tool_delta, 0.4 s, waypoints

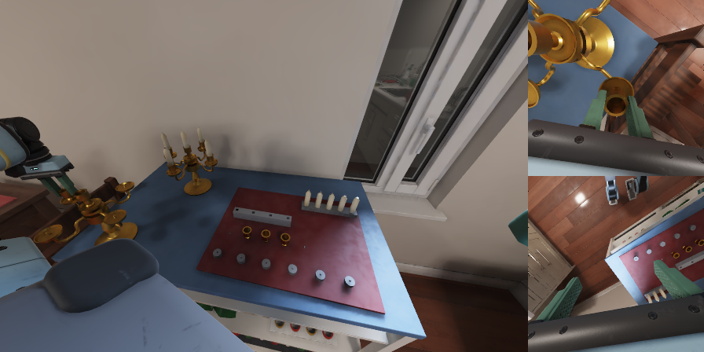R 249 106 50, 0 100 0, -86 0 50, 110. L -660 391 442, 4 100 -2, -98 4 -17, 30. Base. Head 30 36. Camera 585, 0 59 80, 100 0 0

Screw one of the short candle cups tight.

R500500500500500500500 L500500500501500596470 B500500500
